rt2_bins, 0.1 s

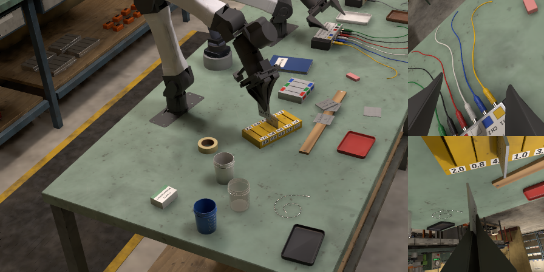R 382 -300 113, 62 -19 -76, 30 95 0, 1. L 285 299 106, 84 -9 -54, -44 -69 -57, 75. Camera 1141 -1484 1016, -52 63 -58, 80 60 -7

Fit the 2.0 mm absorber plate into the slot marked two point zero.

0 126 125 118 126 127 129 255 128 128 128 128 128 128 0
